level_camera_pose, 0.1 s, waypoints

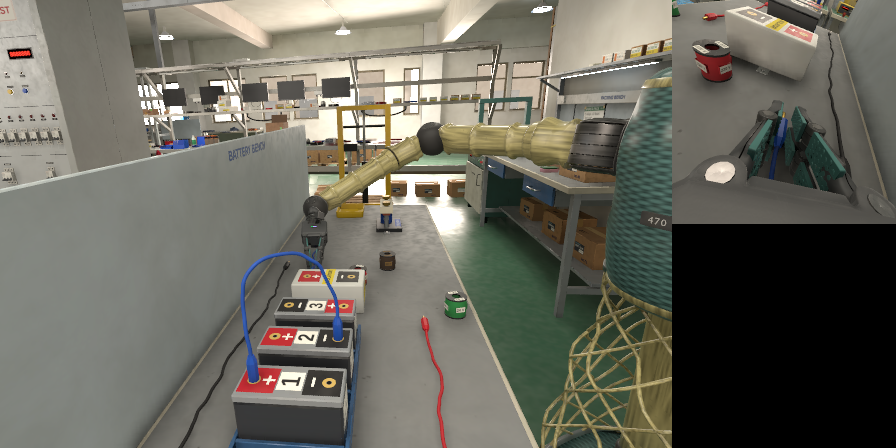R -86 429 1020, -1 49 -87, -100 -1 1, 15. Base. Camera 460, -1 29 96, 100 4 0
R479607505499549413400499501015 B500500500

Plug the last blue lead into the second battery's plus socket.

R474597498500556417400492495000 B501500500
